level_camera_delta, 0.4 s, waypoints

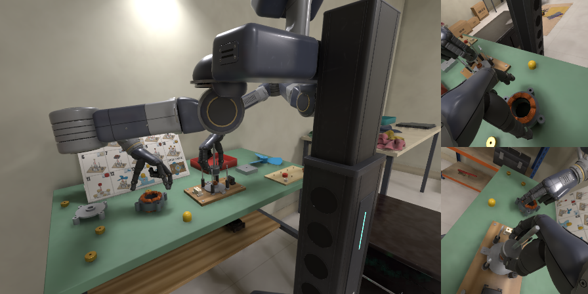R -31 284 766, 15 97 -20, -85 3 -52, 35, tips 15 21 124, 24 70 125, 6 71 125, -10 42 56, -22 41 51. L -244 309 653, 2 95 -31, -100 0 -5, 96, tips 15 12 123, 24 -106 124, 6 -106 126, -10 -40 66, -21 -39 59. Base. Camera 388, 0 26 97, 100 2 0

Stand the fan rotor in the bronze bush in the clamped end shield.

R500510500501500500485t502519496i499490498m500490497r500500500l500500500 L500500500t500500501i500500500m500500500l500499499 B500500500
